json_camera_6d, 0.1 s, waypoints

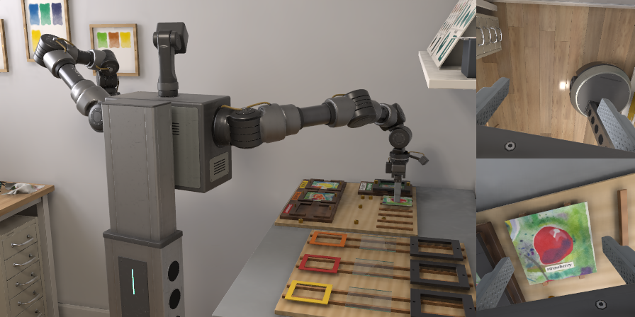R 570 127 2007, 1 97 23, -29 23 -93, 110. L -523 -116 2296, 1 97 24, 89 9 -44, 110. Base. Camera 650, -1 -97 -23
{"right": {"position": [0.570, 0.127, 2.007], "rotation": [0.958, 0.053, -0.281, -0.286, 0.229, -0.931], "gripper": 0.110}, "left": {"position": [-0.523, -0.116, 2.296], "rotation": [0.454, -0.216, 0.864, 0.891, 0.095, -0.444], "gripper": 0.110}, "base": [0.000, 0.000, 0.000]}

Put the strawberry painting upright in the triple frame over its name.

{"right": {"position": [0.571, 0.139, 2.012], "rotation": [0.958, 0.053, -0.281, -0.286, 0.239, -0.928], "gripper": 0.110}, "left": {"position": [-0.523, -0.116, 2.297], "rotation": [0.454, -0.215, 0.865, 0.891, 0.095, -0.444], "gripper": 0.110}, "base": [0.000, 0.000, 0.000]}
